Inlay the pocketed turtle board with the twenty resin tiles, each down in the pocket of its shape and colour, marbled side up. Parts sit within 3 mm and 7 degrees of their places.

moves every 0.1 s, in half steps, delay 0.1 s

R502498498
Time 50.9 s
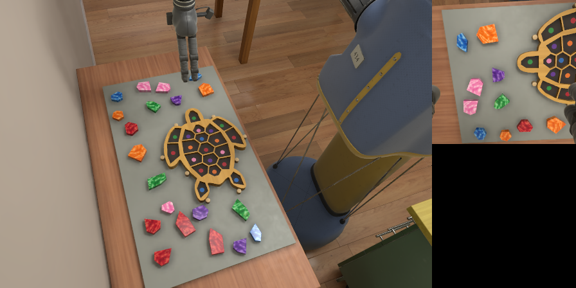C558 R489677440501600500521500402152t500408677i515590678m485590678e532561537

R502494498
R502484498e498492502
R502470498e498476502
R505458497e498464502
R505450497e500460502
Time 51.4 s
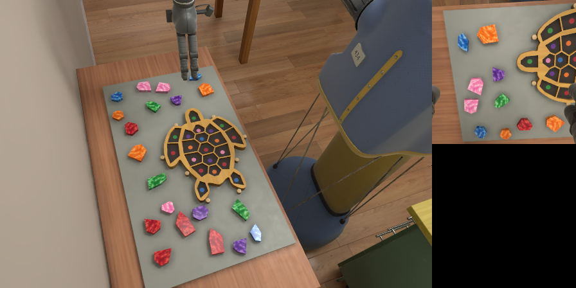C558 R489674440501600500521500402152t500408677i515590678m485590678e532558537

R502444498e502458502
R502446498e499460504
R502454498e497462504
R502456498e498462502
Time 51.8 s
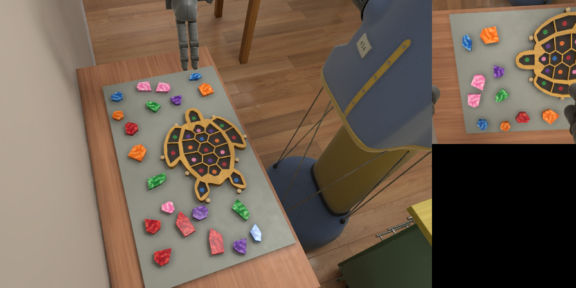C558 R489664440501600500521500402152t500408677i515590678m485590678e532549537

R502458498e498464502
R504456499e498464502
R504456499e497462504
R503454496e498460502
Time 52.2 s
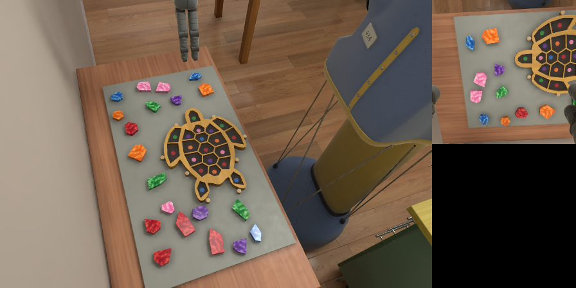C558 R489655440501600500521500402152t500408677i515590678m485590678e532540537

R503454496e498462502
R502458498e498464502
R504458499e497464504
R504456499e497464504
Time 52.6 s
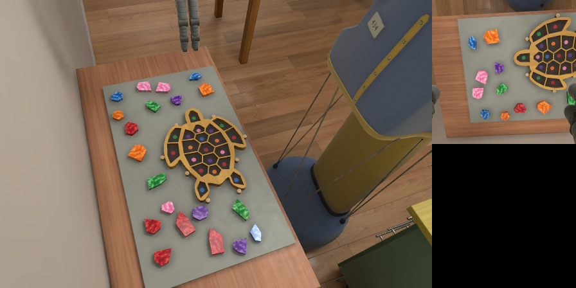C558 R489646440501600500521500402152t500408677i515590678m485590678e532531537

R502456498e497464504
R502464498e494466501
R503476496e494476501
R505490497
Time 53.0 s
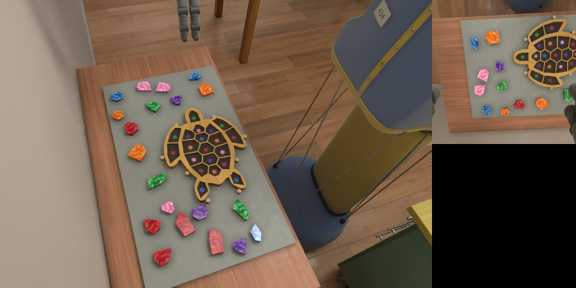C558 R489638440501600500521500402152t500408677i515590678m485590678e532523537

hold
hold
hold
hold
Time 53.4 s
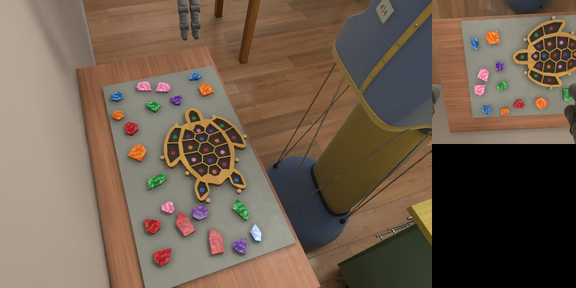C558 R489638440501600500521500402152t500408677i515590678m485590678e532521537

B500500502
B500500514
B500500532
B500500548
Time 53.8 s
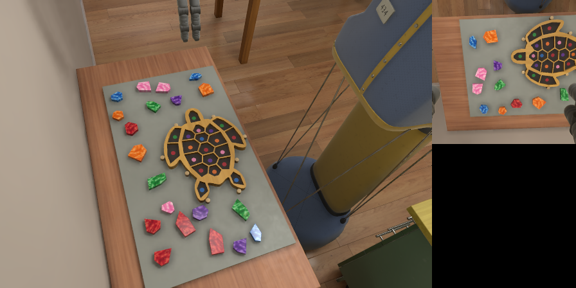C558 R489637436501600500524500403152t500408677i515590678m485590678e530521535

B500500556
B500500554
B500500544
B500500525
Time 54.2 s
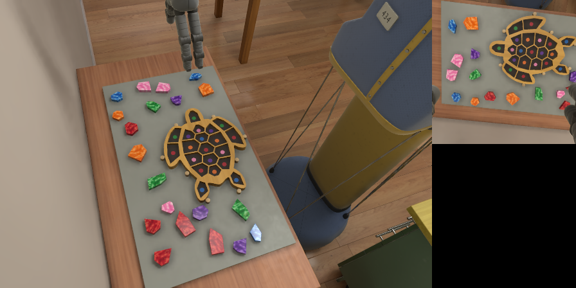C558 R489638408501600501539500408152t500408677i515590678m485590678e515521513

hold
hold
hold
hold
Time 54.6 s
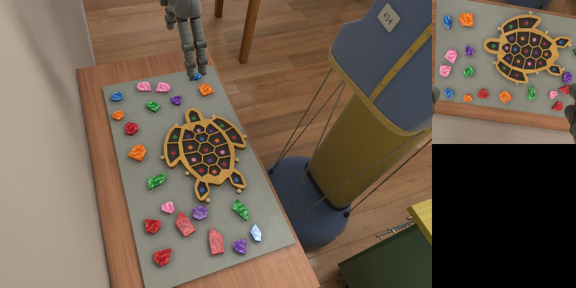C558 R490637405501600500541500409152t500408677i515590678m485590678e511521508

hold
hold
hold
hold
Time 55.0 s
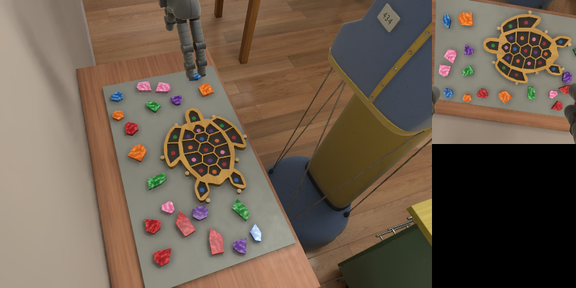C558 R490637404501600500541500409152t500408677i515590678m485590678e511521507

hold
hold
hold
hold
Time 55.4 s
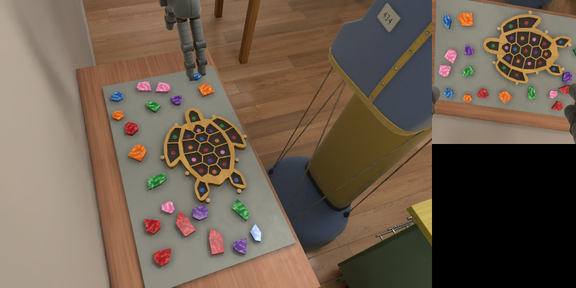C558 R490637404501600500541500409152t500408677i515590678m485590678e511521508

hold
hold
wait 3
R503504494t500505500i500495500m500495500
R500512490t500512500i500488500m500488500
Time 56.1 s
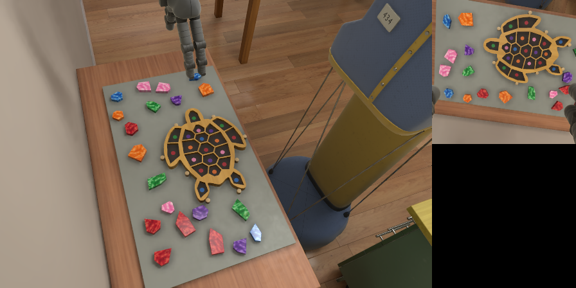C558 R490637404501600500541500409152t500408677i515590678m485590678e511521508

R497522485
R495528481t500510499i500490499m500490499
R494534479t500508499i500489499m500489499
R494538477500498500500t500507500i500489500m500489500
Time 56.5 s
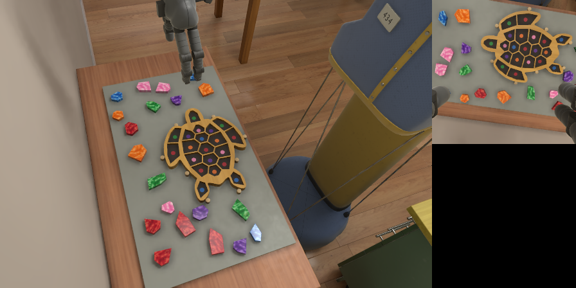C558 R488643401501600501541500409131t500422677i515576678m485576678e509523504

R494540477t500506500i500488500m500488500e480522478
R494540477t500506500i500487500m500487500e480522476
R494538477498500502500t500507500i500488500m500488500e481522478
R494538477t500508500i500488500m500488500
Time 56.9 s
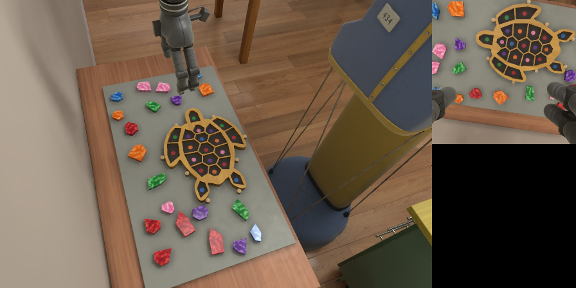C558 R486652396501600501542500409108t500430677i515561678m485561678e505527498

R494538477t500509500i500488500m500488500
R494540477500498500500t500509500i500488496m500488496
R492540474t500509500i500488491m500488491
R492540474t500510500i500487484m500487484
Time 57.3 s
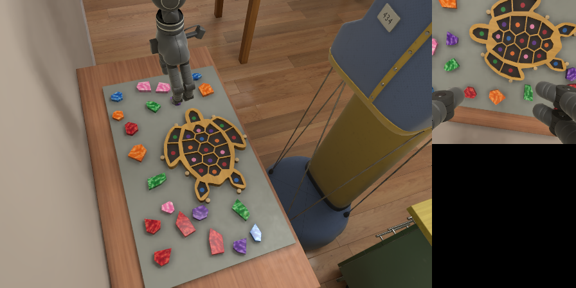C558 R484661392501600500543500410083t500440677i515546676m485546676e501532492

R494538475t500509500i500488486m500488486e484524477
R494538477498498502500t500511494i500496493m500496493e486522477
R494538477t500512489i500497497m500497497
R494540477t500512485i500498499m500498499
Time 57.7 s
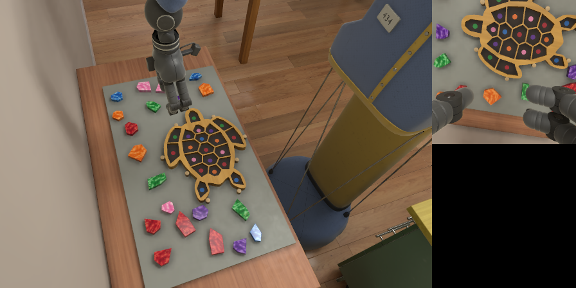C558 R482670387501600500543499410058t500453674i515534661m485534661e497536486

R492540476t500512487
R492538476t500508497i500497498m500497498
R494540477498500500500t500497502i500499500m500499500
R494540477t500499498e486528475
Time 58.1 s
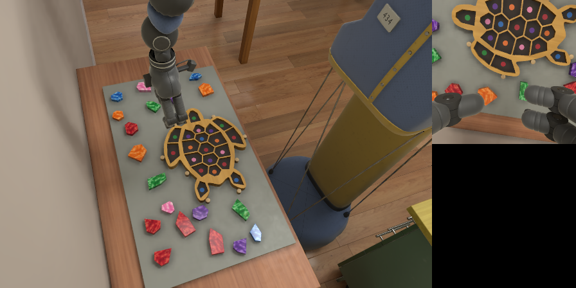C558 R480679382501600500543499410041t500467661i515531660m485531660e494542480

R492540476t500501496
R494538477500498502500t500503497i500499500m500499500
R494538477t500505498i500494498m500494498e481550482
R492538476t500502500i500500499m500500499e478562488
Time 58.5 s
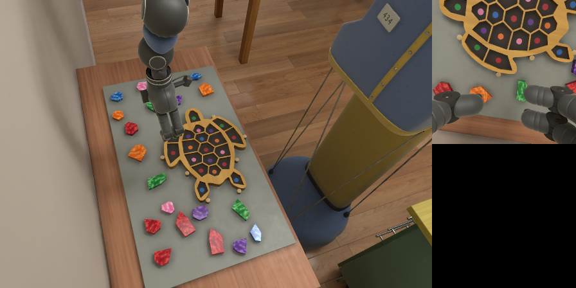C558 R478688377501600499544499410041t500466659i515531660m485531660e491548474

R492540476i500501500m500501500e480558488
R492540476498500500500e486544477
R494540475
R494540477
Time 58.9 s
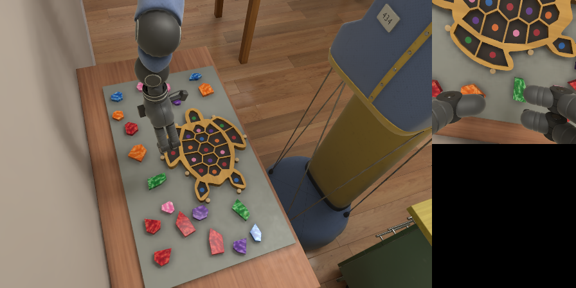C558 R475697372502600499544498410039t500468659i515530660m485530660e488558470

R494538477500498502500
R492540476
R492538476
R492540478498500500500
